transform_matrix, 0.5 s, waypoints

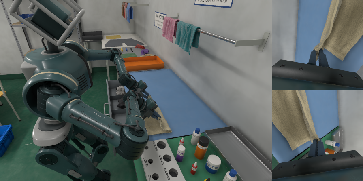R 490 -111 905, 72 0 -70, 70 0 72, 4. L 492 86 908, 72 0 -70, -70 -1 -72, 9. Base. Camera 239 -727 1472, 18 84 -52, 98 -21 0
right matrix: 0.003 0.698 0.717 0.490 1.000 0.000 -0.004 -0.111 -0.003 0.717 -0.698 0.905; gripper: 0.004
left matrix: 0.013 -0.696 0.718 0.492 -1.000 -0.014 0.004 0.086 0.007 -0.718 -0.696 0.908; gripper: 0.009
base: 0.000 0.000 0.000

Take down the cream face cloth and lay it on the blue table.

right matrix: 0.003 0.668 0.744 0.449 1.000 0.000 -0.004 -0.112 -0.002 0.744 -0.668 0.858
left matrix: 0.013 -0.661 0.751 0.453 -1.000 -0.014 0.005 0.085 0.007 -0.751 -0.661 0.859; gripper: 0.007
